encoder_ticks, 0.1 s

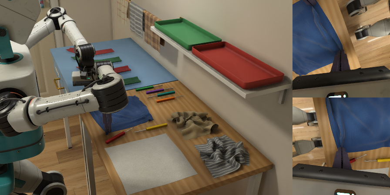R joints 110 30 -106 115 -77 77 5, 378 -89 793, 1 1 -100, 97 -24 0, 2. L joints 111 32 -106 120 -77 77 -20, 359 99 793, 0 0 -100, -97 24 0, 2. Torso joints 198. Base. Camera 96 -1138 1554, 34 80 -50, 92 -39 0
3295,2388,842,3358,1170,2926,2108,2,3308,2408,837,3409,1169,2927,1818,2,198,0,0,2048

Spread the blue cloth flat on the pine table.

3292,2388,838,3359,1166,2924,2109,0,3305,2408,834,3408,1167,2924,1818,4,198,0,0,2048
